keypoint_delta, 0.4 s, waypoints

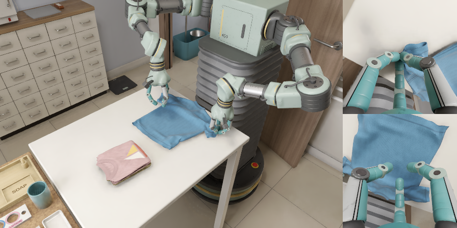R -47 689 895, 7 98 -18, -49 19 85, 30, tips 0 -23 147, 20 12 146, -20 11 147. L 198 782 814, -4 100 4, -88 -1 -47, 1, tips 0 8 147, 7 -5 148, -7 -5 148. Base. Camera 1642, 0 65 76, 100 0 0

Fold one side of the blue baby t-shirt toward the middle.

R475501466505493481493501483i500500500m499500500 L500500500468500483533501517t500472481i468519471m533521470 B500500500
